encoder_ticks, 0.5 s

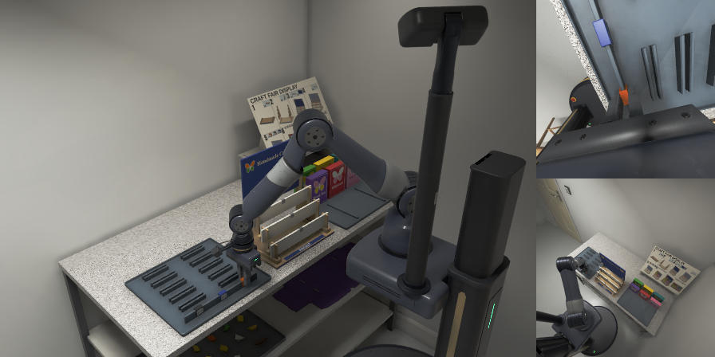R joints -49 58 79 0 42 -41, 387 377 829, 0 0 -100, 100 -1 0, 12. Torso joints 548. Base. Camera -543 1163 1821, 64 -62 -46, -70 -71 -2
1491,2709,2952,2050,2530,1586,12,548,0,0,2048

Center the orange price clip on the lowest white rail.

1497,2629,3005,2023,2543,1599,0,548,0,0,2048
